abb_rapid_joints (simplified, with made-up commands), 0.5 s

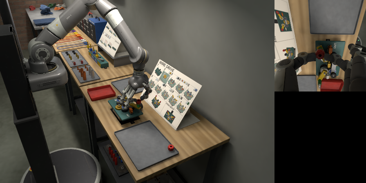R joints 0 46 -43 107 30 53 102, 506 -286 148, 0 0 -100, -100 3 0, 22, tips 0 -24 159, 30 95 176, 0 21 161, -30 94 176. Torso joints 868. Base. Camera -6 -1231 863, 40 75 -52, 89 -47 1
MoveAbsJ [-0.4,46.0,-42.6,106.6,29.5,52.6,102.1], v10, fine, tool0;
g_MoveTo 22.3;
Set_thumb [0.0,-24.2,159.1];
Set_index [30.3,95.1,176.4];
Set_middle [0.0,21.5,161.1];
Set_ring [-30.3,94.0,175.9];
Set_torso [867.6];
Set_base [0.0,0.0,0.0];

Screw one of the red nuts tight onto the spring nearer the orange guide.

MoveAbsJ [-0.7,45.9,-42.8,106.6,29.4,52.7,102.5], v10, fine, tool0;
g_MoveTo 31.1;
Set_thumb [0.0,-29.5,159.3];
Set_index [30.3,95.0,176.5];
Set_middle [0.0,26.6,161.3];
Set_ring [-30.3,94.7,176.1];
Set_base [0.0,-0.1,0.0];
